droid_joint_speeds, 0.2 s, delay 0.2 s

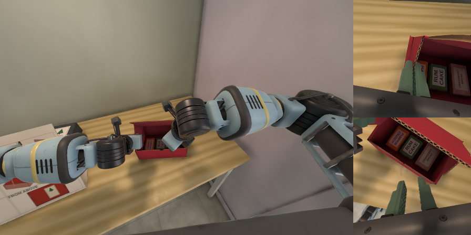R joints 108 26 -86 123 64 -85 53, 435 -23 208, 40 19 -90, 67 -73 14, 22. L joints 97 43 -97 125 21 -78 89, 522 146 144, 77 -6 -64, -7 -100 1, 2. Torso joints 454. Base. Camera 167 -8 574, 73 -7 -68, -10 -100 0

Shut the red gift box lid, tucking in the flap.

[0.07, -0.44, 0.01, -0.75, 0.70, -0.24, -1.41, 0.80, 0.00, 0.00, 0.00, 0.00, 0.00, -0.01, 0.00, 0.99, 0.000, 0.000, 0.000, 0.00]
